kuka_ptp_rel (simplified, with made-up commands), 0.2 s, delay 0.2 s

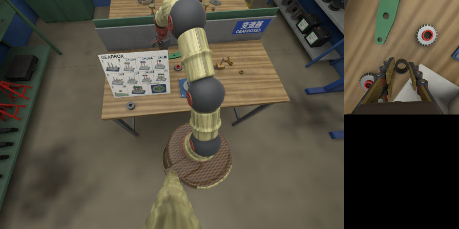R joints 11 32 22 71 -2 53 68, 714 -146 103, 2 -4 -100, -98 -20 -1, 30. Torso joints 196. Camera 30 164 841, 31 -17 -93, -47 -88 0

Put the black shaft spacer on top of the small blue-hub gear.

PTP_REL {A1 2.14, A2 -5.06, A3 0.55, A4 4.27, A5 -0.12, A6 0.09, A7 -7.66}
GRIP(0.0)
